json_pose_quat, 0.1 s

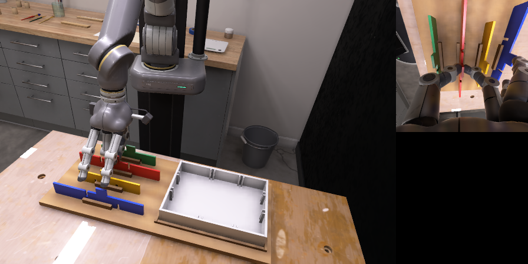R 516 -87 937, 11 -3 -99, 96 -25 11, 0, tips 0 -11 175, 30 113 166, 0 10 178, -30 113 166. Camera 1107 81 1455, -81 8 -58, 3 100 9
{"arm": {"position": [0.516, -0.087, 0.937], "rotation": [0.044, 0.789, 0.611, 0.034], "gripper": 0.000, "thumb": [0.000, -0.011, 0.175], "index": [0.030, 0.113, 0.166], "middle": [0.000, 0.010, 0.178], "ring": [-0.030, 0.113, 0.166]}}

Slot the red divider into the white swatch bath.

{"arm": {"position": [0.516, -0.087, 0.963], "rotation": [0.044, 0.792, 0.608, 0.033], "gripper": 0.001, "thumb": [0.000, 0.015, 0.161], "index": [0.030, 0.105, 0.171], "middle": [0.000, -0.030, 0.152], "ring": [-0.030, 0.105, 0.171]}}
